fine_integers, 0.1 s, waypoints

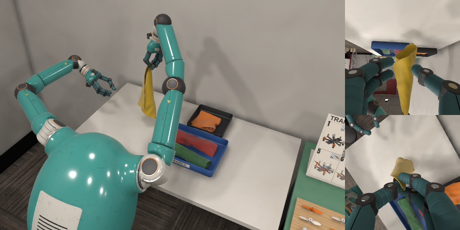R 564 27 349, 2 24 -97, 86 -50 -10, 0, tips 0 -5 145, 12 2 147, -12 -1 146. L 533 248 151, 0 -88 -47, 100 0 1, 28, tips 0 23 146, 12 -22 147, -12 -22 147. Base. Camera -632 -590 1163, 71 29 -64, 42 -91 5
56402,2729,34902,-25532,-14529,-2010,0,0,-467,14490,1152,161,14701,-1151,-103,14586,53340,24810,15101,15603,15520,-9336,2784,0,2296,14571,1152,-2179,14683,-1151,-2217,14697,0,0,0

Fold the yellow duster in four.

56352,2832,34886,-25437,-14719,-2091,0,0,2028,12879,1152,-2016,13429,-1151,-1906,13510,53319,24854,15038,15681,15546,-9240,2770,0,2289,14575,1152,-2167,14689,-1152,-2205,14703,46,-77,0
